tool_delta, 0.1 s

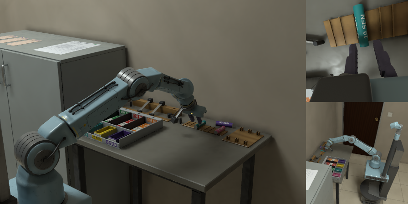R 177 675 1731, 31 87 38, 78 0 -63, 28. Base. Camera 724, 0 32 95, 100 1 0

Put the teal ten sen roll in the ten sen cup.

R494501515499500500500
